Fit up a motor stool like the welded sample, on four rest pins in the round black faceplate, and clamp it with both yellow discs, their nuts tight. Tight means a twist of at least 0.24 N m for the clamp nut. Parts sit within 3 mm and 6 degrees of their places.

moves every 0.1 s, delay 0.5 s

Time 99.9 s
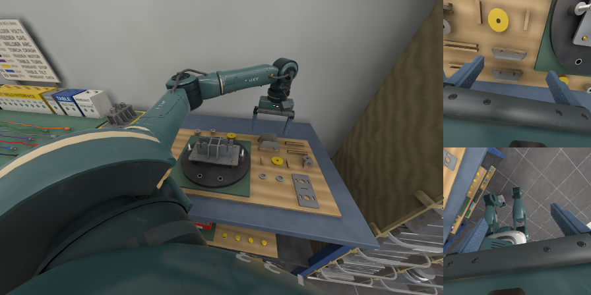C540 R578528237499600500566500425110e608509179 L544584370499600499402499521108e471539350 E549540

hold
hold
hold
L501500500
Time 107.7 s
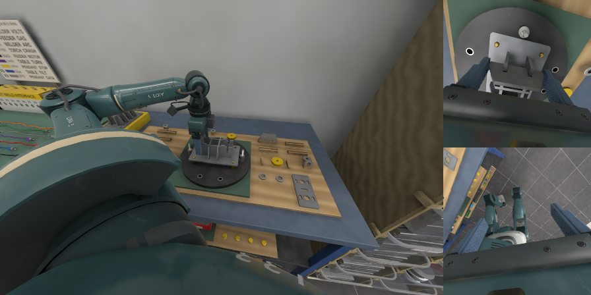C540 R578528237499600500566500425110e609509179 L478589355499600502515498599089e409542328 E549540

hold
hold
hold
L500505500
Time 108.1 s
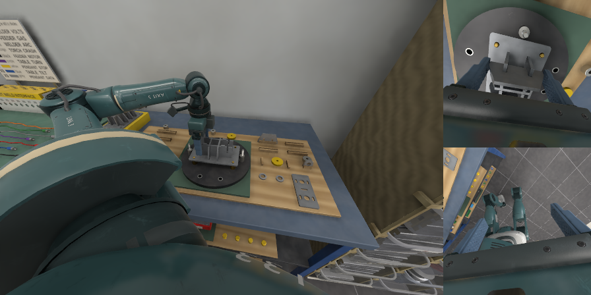C540 R578528237499600500566500425110e609509179 L478589355500600502515498599089e409542328 E549540

L500510500
L500512500
L500510500
L500507500
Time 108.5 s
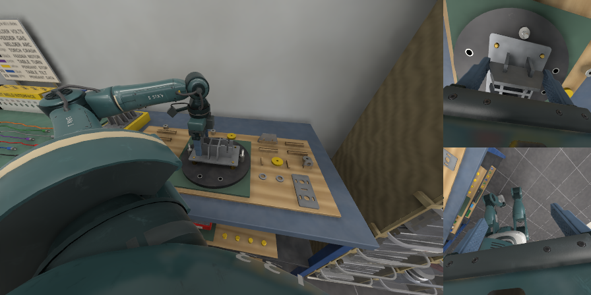C540 R578528237499600500566500425110e609509179 L478589355499600502515498599089e408542328 E549540

L500505500
hold
hold
L500501500500500500514
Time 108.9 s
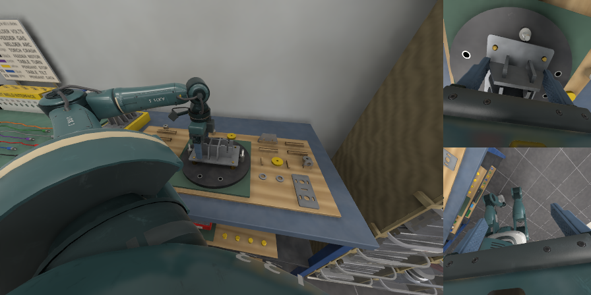C540 R578528237499600500566500425110e609509179 L478593355499600502515498599089e408542328 E549540

L500501500500500500510
hold
hold
hold
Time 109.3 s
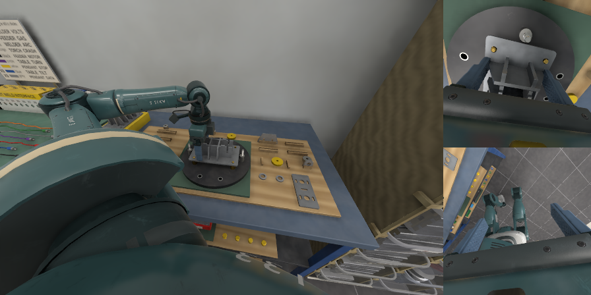C540 R578528237499600500566500425110e609509179 L478595355499600502515498599089e408542328 E549540

hold
L500488500e500503501
L500474500e501502502
L501459500e503500504
L505453502500497500504e509498509
L520461508500487500500
